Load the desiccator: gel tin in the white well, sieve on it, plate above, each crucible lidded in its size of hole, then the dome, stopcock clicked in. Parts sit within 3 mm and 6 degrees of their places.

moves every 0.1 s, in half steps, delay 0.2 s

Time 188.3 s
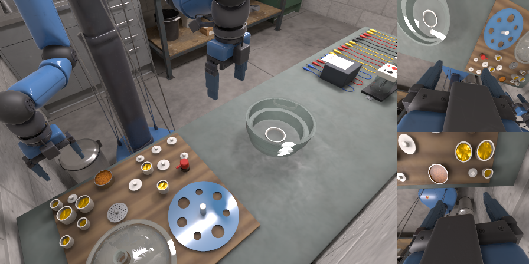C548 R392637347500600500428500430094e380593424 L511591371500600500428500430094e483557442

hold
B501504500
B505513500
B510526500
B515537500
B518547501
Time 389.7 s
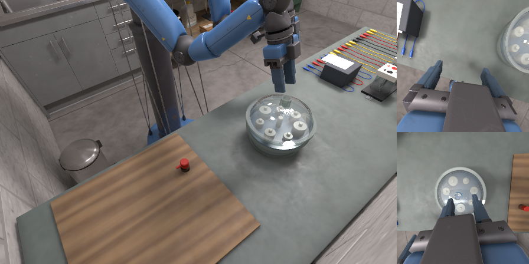C548 R554603384527593474430500428044e483596430 L582622454527592472429500430094e522616517

R413532466497464501500
R414538469499464502500
R414544469502466504500
R414550469502466504500
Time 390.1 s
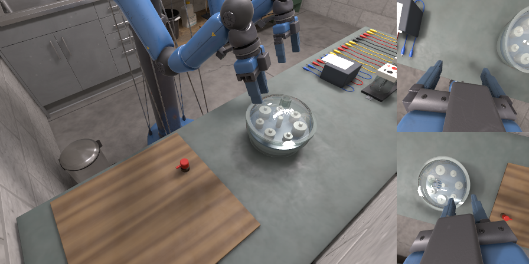C548 R535608377534592481452500412040e469604427 L582621454527592472428500430094e522616517

R414552469502466504500
R414552469501466503500
R414552469501466503500
R413552471499466502500
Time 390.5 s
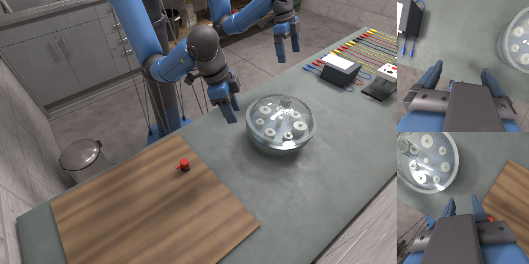C548 R516619370536593492477500403040e456609427 L582622454527592472429500430094e522616517

R414552472500466500500
R415552470500466500500
R418552469499466502500
R425550473499470502500
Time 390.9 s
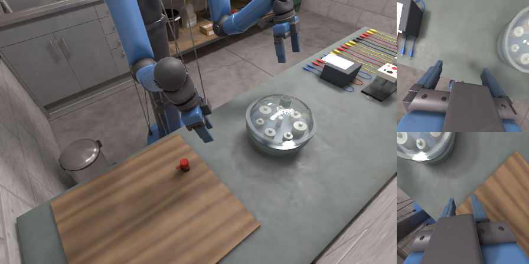C548 R497630363537593502503501400040e446612427 L582621454527592472428500430094e522616517

R438546479499476502500
R455540485500482500500
R475530492500490500500
R489518496499496502500
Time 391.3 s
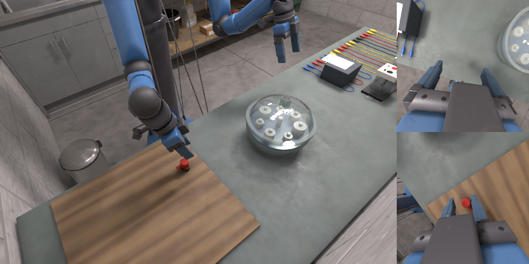C548 R482641358535593509524500403040e440612426 L582621454527592472429500430094e522616517

R496508500
hold
hold
hold
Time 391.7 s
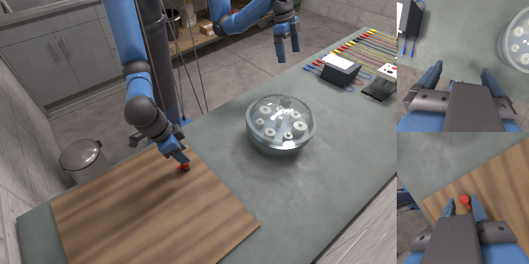C548 R479645357535593510527500404040e439612425 L582622454527592472429500430094e522616517

hold
hold
hold
R501500498
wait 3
R498516499
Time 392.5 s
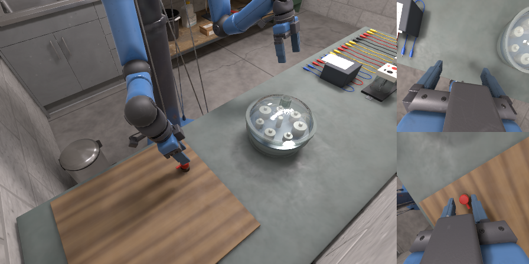C548 R479645357535593510527500404040e439612425 L582622454527592472429500430094e522616517

R498532499
R498540499
R498540499
R500530500
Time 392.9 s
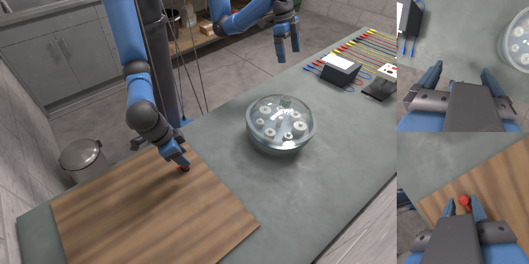C548 R479649357535593510527500404040e439612426 L582622454527592472429500430094e522616517

R500518500
R499508502
hold
hold
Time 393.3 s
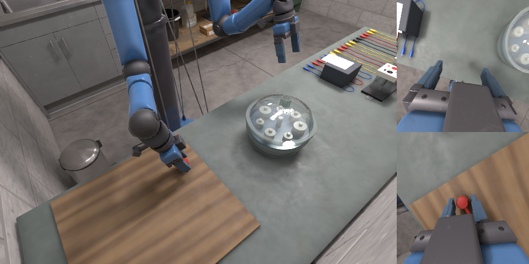C548 R479655357535593510527500404040e438613427 L582622454527592472429500430094e522616517

R500500500500500500476
hold
hold
R500498500
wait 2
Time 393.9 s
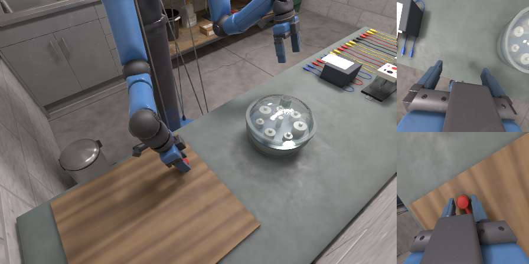C548 R479656357535593510527500404040e438613427 L582622454527592472429500430094e522616517

hold
hold
R500478500
R506456501
R527438509
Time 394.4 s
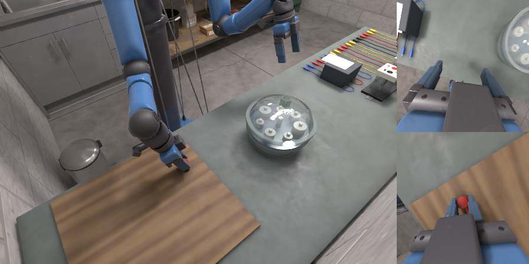C548 R479655357535593510527500404027e438613427 L582622454527592472429500430094e522616517

R550428521
R570430528498498499500
R582438531
R585446533498500496500
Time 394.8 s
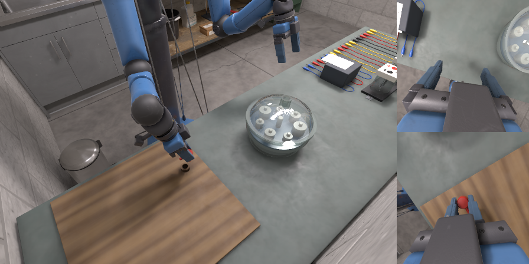C548 R485643359534593510527500404027e441612426 L582621454527592472429500430094e522616517

R588448532496500495500
R588448532497500493500
R590448533497500493500
R590448533497500493500
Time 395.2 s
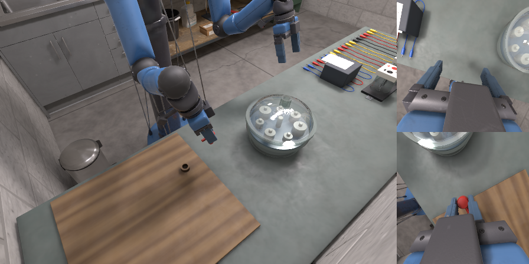C548 R503630366536593507528497404027e448610425 L582622454527592472429500430094e522616517

R590450533
R590450533498500496500
R589448535499500495500
R589448535
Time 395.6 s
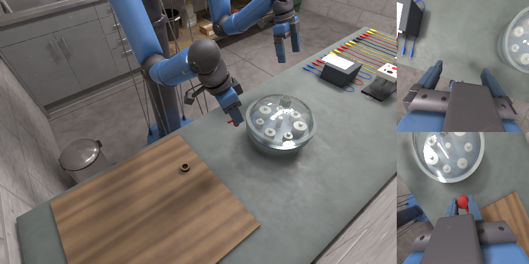C548 R523619373539592505527494404027e457607423 L582621454527592472429500430094e522616517

R587450534
R587454534502500501500
R584458535503500502500
R575474531504500505500
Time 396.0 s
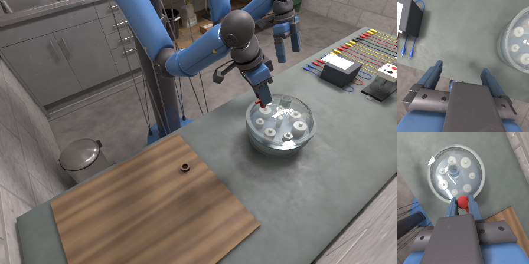C548 R543608380541591505527493404027e470601421 L582621454527592472429500430094e522616517

R559494526506500506500
R535508516506500506500
R514514508503500507500
R502510501502500504500
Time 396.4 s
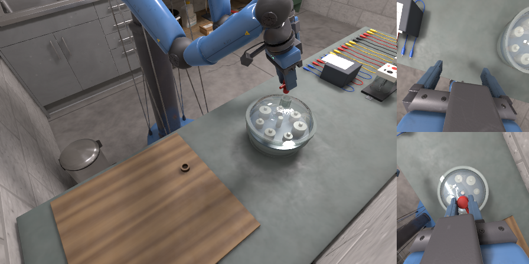C548 R559603387538592508527497404027e482593421 L582622454527592472429500430094e522616517

hold
hold
hold
hold
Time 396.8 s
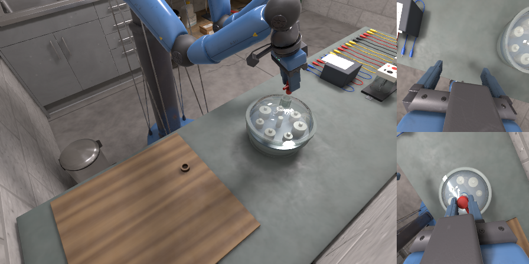C548 R561605388535593510527500404027e484591421 L582622454527592472429500430094e522616517

R501514503
R501530503
R499536502
R497532501
